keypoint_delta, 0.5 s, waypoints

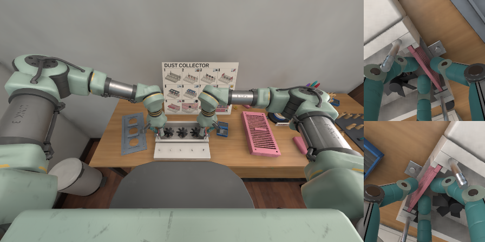R 123 544 357, 6 100 1, -100 6 1, 18, tips 0 -18 147, 14 9 146, -14 8 147. L -120 544 355, -3 100 1, -100 -3 2, 18, tips 0 17 146, 15 -9 146, -14 -9 146. Base. Head 0 52. Camera 591, 0 79 61, 100 0 0

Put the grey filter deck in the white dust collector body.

R502473502509500502487501496t500492500i507504500m493504500 L500475502487499502511500496t500509500i508496500m491496500 B500500500
